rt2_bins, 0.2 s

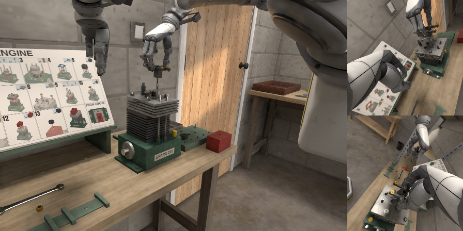R 614 -27 351, -3 0 -100, 8 100 0, 41, tips 14 22 134, 26 80 135, 7 77 135, -11 47 60. L 595 194 352, 0 0 -100, -81 58 0, 14, tips 15 -31 134, 16 -74 136, 7 -47 80, -11 -43 71. Base. Camera 42 512 422, 64 -71 -29, -73 -68 6

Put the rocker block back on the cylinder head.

0 128 128 122 128 128 128 191 128 129 128 128 128 128 128 128 128 128 128 128 128 128 128 128 128 128 221 128 128 128 128 128 128 128 128 128 128 128 128 128 128 128
